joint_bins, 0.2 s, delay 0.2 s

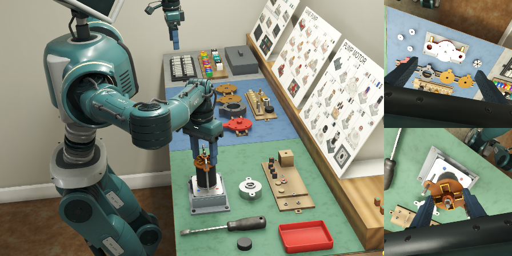R joints 106 68 -110 134 91 -82 25, 324 -250 135, 1 0 -100, -64 77 0, 54. L joints 0 116 18 120 -59 91 -146, 327 349 302, 0 0 -100, 0 100 0, 110. Torso joints 427. Base. Camera 153 -1460 845, 10 89 -45, 98 -15 -8

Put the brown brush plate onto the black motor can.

128 128 128 128 128 128 128 149 128 128 128 128 128 128 128 255 128 128 128 128
